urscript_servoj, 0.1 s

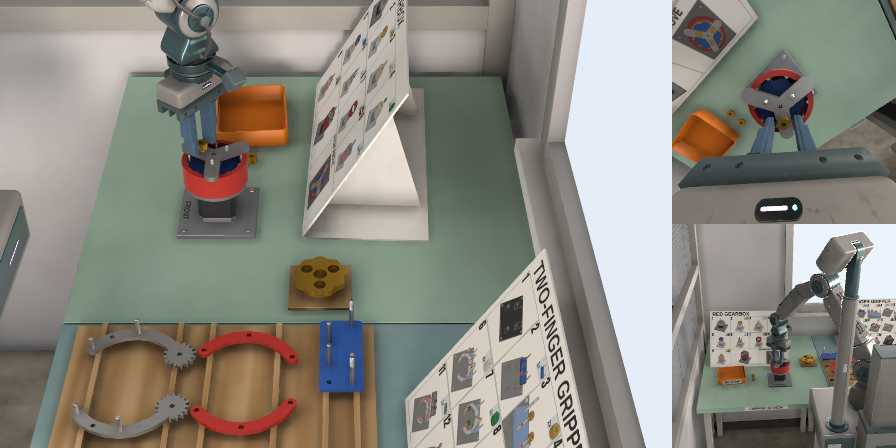R joints -50 32 -8 108 6 40 75, 411 339 128, 1 0 -100, -59 -81 -1, 28. Torso joints 497. Base. Camera 631 -1023 1104, -1 77 -64, 100 1 0
servoj([-0.8757, 0.5548, -0.1363, 1.8914, 0.1105, 0.6945, 1.3096])
rq_move(191)
set_torso([0.497])
set_base([0.000, 0.000, 0.0000])

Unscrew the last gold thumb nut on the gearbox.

servoj([-0.9720, 0.5649, -0.2584, 1.8925, 0.2086, 0.6998, 1.6984])
